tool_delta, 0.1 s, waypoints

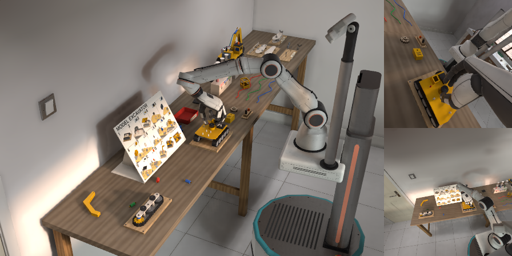R 99 1337 2219, -1 100 1, 100 1 8, 32, tips 22 41 176, 33 94 178, 9 94 178, -15 58 87, -31 57 79. Base. Camera 1447, 0 53 85, 100 0 0

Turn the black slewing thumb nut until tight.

R499501500499501423500t500500500i500499500m500500500r500500504l501499505 B500500500
